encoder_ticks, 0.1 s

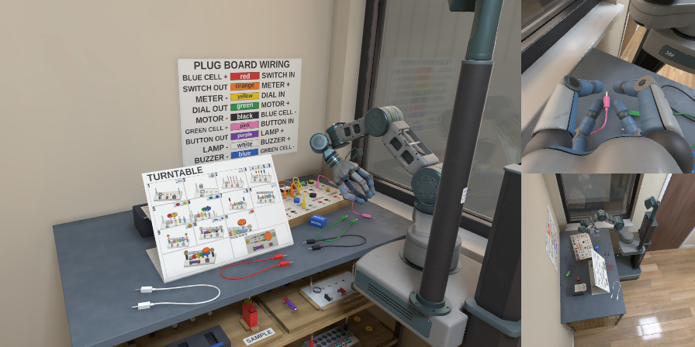R joints 53 -58 48 77 -48 111 -16, 422 -125 87, -71 -31 -63, 7 86 -51, 31, tips 0 -25 157, 25 0 157, 0 25 158, -25 0 158. Torso joints 562. Base. Camera -468 866 610, 81 -49 -33, -51 -86 2
2653,1394,2591,2928,1506,3306,1870,31,0,-25,157,25,0,157,0,25,158,-25,0,158,562,0,0,2048

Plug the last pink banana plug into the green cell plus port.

2685,1357,2661,2890,1482,3300,1940,30,0,-25,158,24,0,158,0,25,157,-24,0,158,562,0,0,2048
